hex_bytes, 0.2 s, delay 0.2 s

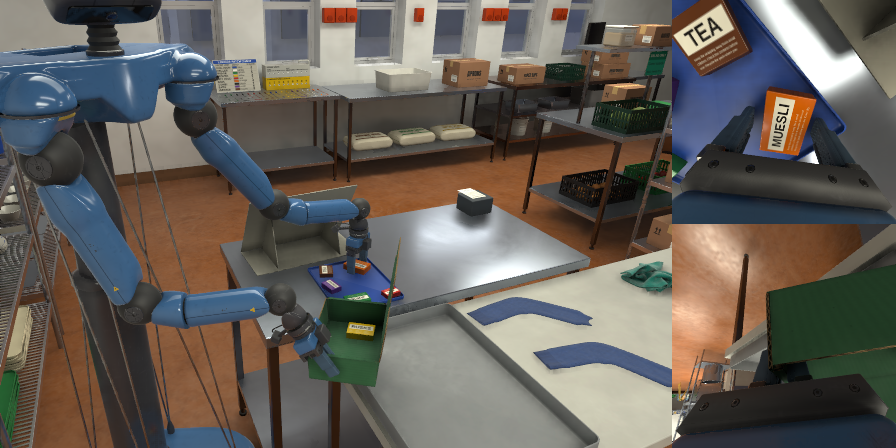R 6 839 962, 56 82 -9, 17 -1 98, 13. L 91 907 1587, 0 100 0, 51 0 86, 80. Base. Camera 927, 1 42 91, 100 -2 0

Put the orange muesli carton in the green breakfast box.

800800800800800800EB9800800800800800800758800800800
